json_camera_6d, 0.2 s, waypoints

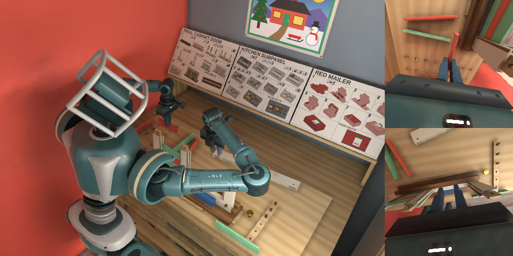R 100 96 1311, 13 66 74, 80 38 -48, 24. L -122 -24 1553, -2 79 61, -63 47 -62, 7. Base. Camera 1154, 3 -80 -61
{"right": {"position": [0.100, 0.096, 1.311], "rotation": [0.593, -0.648, 0.479, 0.795, 0.376, -0.476], "gripper": 0.024}, "left": {"position": [-0.122, -0.024, 1.553], "rotation": [0.779, 0.396, -0.487, -0.627, 0.466, -0.625], "gripper": 0.007}, "base": [0.000, 0.000, 0.000]}

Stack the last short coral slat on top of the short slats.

{"right": {"position": [0.100, 0.095, 1.311], "rotation": [0.592, -0.649, 0.478, 0.795, 0.375, -0.476], "gripper": 0.024}, "left": {"position": [-0.105, -0.019, 1.502], "rotation": [0.778, 0.393, -0.489, -0.627, 0.462, -0.627], "gripper": 0.000}, "base": [0.000, 0.000, 0.000]}
